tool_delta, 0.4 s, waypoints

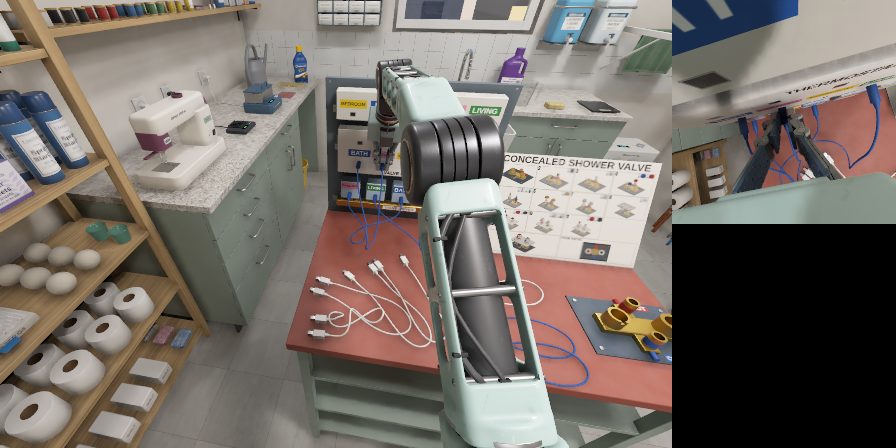R 137 397 752, 7 91 41, 99 0 -16, 13. Base. Camera 636, 0 64 77, 100 0 0

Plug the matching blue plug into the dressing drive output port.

R500500500500500500510 B500500500
